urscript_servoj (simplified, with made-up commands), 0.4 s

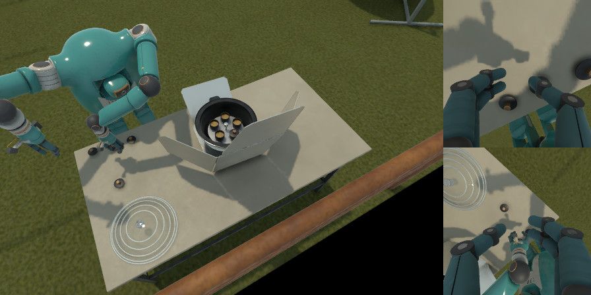R joints 113 92 -77 105 -66 102 6, 408 -341 401, 1 1 -100, -83 -56 -1, 33, tips 0 -26 146, 12 25 147, -12 24 147. L joints 105 4 -93 89 -92 70 -29, 290 -161 85, 0 0 -100, -72 -70 0, 34, tips 0 26 145, 12 -25 146, -12 -25 146. Torso joints 468. Base. Camera 1161 -81 1185, -43 30 -85, 58 81 0
right: servoj([1.9789, 1.6066, -1.3393, 1.8371, -1.1519, 1.7734, 0.1079])
right: rq_move(188)
right: set_thumb([0.000, -0.026, 0.146])
right: set_index([0.012, 0.025, 0.147])
right: set_middle([-0.012, 0.024, 0.147])
left: servoj([1.8309, 0.0660, -1.6304, 1.5541, -1.5977, 1.2189, -0.5047])
left: rq_move(187)
left: set_thumb([0.000, 0.026, 0.145])
left: set_index([0.012, -0.025, 0.146])
left: set_middle([-0.012, -0.025, 0.146])
set_torso([0.468])
set_base([0.000, 0.000, 0.0000])

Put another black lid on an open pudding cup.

right: servoj([1.9794, 1.6074, -1.3391, 1.8389, -1.1524, 1.7736, 0.1089])
right: set_middle([-0.012, 0.025, 0.147])
left: servoj([1.8308, 0.0660, -1.6305, 1.5556, -1.5987, 1.2184, -0.5030])
left: set_thumb([0.000, 0.027, 0.145])
left: set_index([0.012, -0.024, 0.146])
set_base([-0.021, 0.059, -0.0573])
